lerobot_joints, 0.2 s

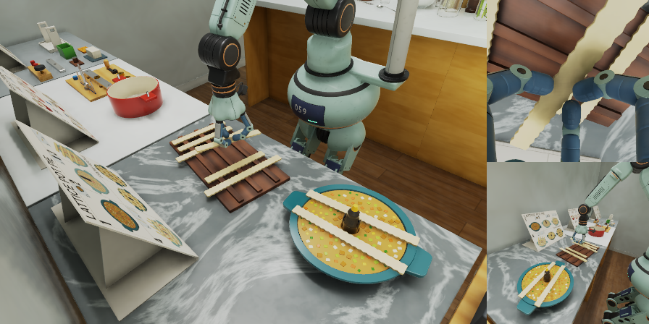R joints -3 26 111 -1 36 -74, 447 25 96, 0 0 -100, 21 98 0, 19, tips 0 -23 133, 12 7 129, -12 11 132. Torso joints 286. Base. Camera 872 581 597, -49 -59 -64, -73 68 -7
{"j1.pos": -3.2, "j2.pos": 26.0, "j3.pos": 110.9, "j4.pos": -0.9, "j5.pos": 36.0, "j6.pos": -73.8, "grip.pos": 13, "thumb_x.pos": 0.0, "thumb_y.pos": -22.7, "thumb_z.pos": 132.8, "index_x.pos": 11.7, "index_y.pos": 7.0, "index_z.pos": 129.5, "middle_x.pos": -11.7, "middle_y.pos": 10.7, "middle_z.pos": 131.6, "t1.pos": 286.0, "forward.pos": 0.0, "left.pos": 0.0, "turn_left.pos": 0.0}

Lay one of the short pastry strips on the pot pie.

{"j1.pos": -8.3, "j2.pos": 21.4, "j3.pos": 110.5, "j4.pos": -1.7, "j5.pos": 41.1, "j6.pos": -58.2, "grip.pos": 3, "thumb_x.pos": 0.0, "thumb_y.pos": -17.8, "thumb_z.pos": 130.0, "index_x.pos": 11.5, "index_y.pos": 6.8, "index_z.pos": 129.3, "middle_x.pos": -10.7, "middle_y.pos": 6.3, "middle_z.pos": 128.9, "t1.pos": 286.0, "forward.pos": -0.2, "left.pos": -0.2, "turn_left.pos": 0.0}
